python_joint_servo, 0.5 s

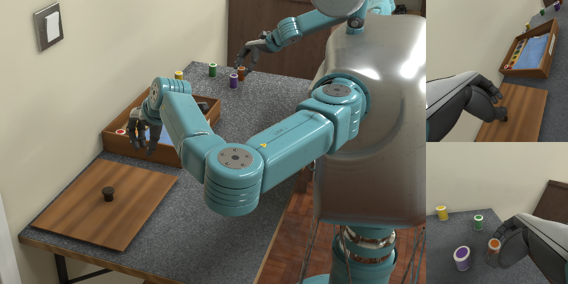R joints 71 91 -82 112 36 -34 109, 523 -462 42, 37 37 -85, 71 -71 0, 42, tips 15 19 124, 21 75 125, 4 76 126. L joints 101 74 -83 124 74 -56 23, 513 264 153, 10 0 -99, -85 51 -9, 18, tips 15 -31 124, 21 -64 125, 4 -64 125. Torso joints 202. Base. Camera -25 1221 845, 31 -79 -53, -93 -37 1
right.servo_j([1.246, 1.590, -1.435, 1.957, 0.631, -0.601, 1.898])
right.gripper.move(0.042)
right.move_thumb(0.015, 0.019, 0.124)
right.move_index(0.021, 0.075, 0.125)
right.move_middle(0.004, 0.076, 0.126)
left.servo_j([1.756, 1.297, -1.451, 2.163, 1.291, -0.970, 0.397])
left.gripper.move(0.018)
left.move_thumb(0.015, -0.031, 0.124)
left.move_index(0.021, -0.064, 0.125)
left.move_middle(0.004, -0.064, 0.125)
torso.move(0.202)
base.move(0.000, 0.000, 0.000)

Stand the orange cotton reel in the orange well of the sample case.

right.servo_j([1.247, 1.590, -1.435, 1.958, 0.632, -0.603, 1.897])
right.gripper.move(0.026)
right.move_thumb(0.015, 0.027, 0.124)
right.move_index(0.021, 0.067, 0.125)
right.move_middle(0.004, 0.065, 0.126)
left.gripper.move(0.019)
left.move_thumb(0.015, -0.030, 0.124)
left.move_index(0.021, -0.064, 0.126)
